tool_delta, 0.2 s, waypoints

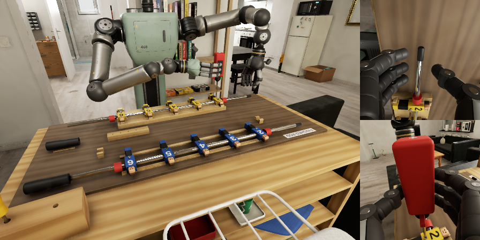R 174 214 922, 99 8 8, 8 2 -100, 35, tips 0 -28 144, 23 24 146, 0 25 146, -23 25 146. L 371 315 975, -7 100 -2, 33 0 -95, 34, tips 0 27 145, 23 -25 146, 0 -25 147, -23 -25 146. Base. Camera 424, -1 47 88, 100 2 0

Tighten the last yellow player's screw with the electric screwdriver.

R490501501499499500485t500539482i500477491m500475491r500475492 L500501500500500500501t500500500i500499500m500499500r500499500 B500500500
